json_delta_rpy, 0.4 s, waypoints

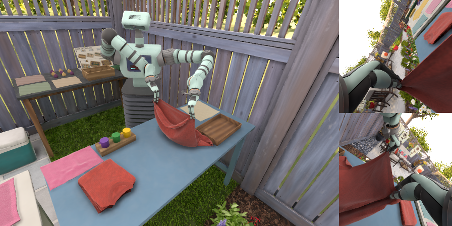R 442 148 282, 16 6 -98, 93 34 17, 0, tips 14 42 104, 18 47 107, 3 37 104. L 619 356 282, 33 16 -93, -90 33 -27, 0, tips 12 -37 105, 18 -43 106, 4 -41 106. Base. Camera 1372 198 775, -85 4 -53, 2 100 4

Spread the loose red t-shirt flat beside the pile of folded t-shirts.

{"right": {"position": {"x": 15.3, "y": -12.8, "z": -16.9}, "thumb": {"thumb_x": 3.4, "thumb_y": 26.6, "thumb_z": -14.1}, "index": {"index_x": -2.3, "index_y": -22.3, "index_z": -10.7}, "middle": {"middle_x": 1.1, "middle_y": -6.5, "middle_z": -4.5}}, "left": {"position": {"x": 15.0, "y": -13.2, "z": -16.3}, "thumb": {"thumb_x": 4.9, "thumb_y": -31.7, "thumb_z": -15.9}, "index": {"index_x": -3.0, "index_y": 20.7, "index_z": -10.3}, "middle": {"middle_x": 0.3, "middle_y": 10.5, "middle_z": -6.4}}}
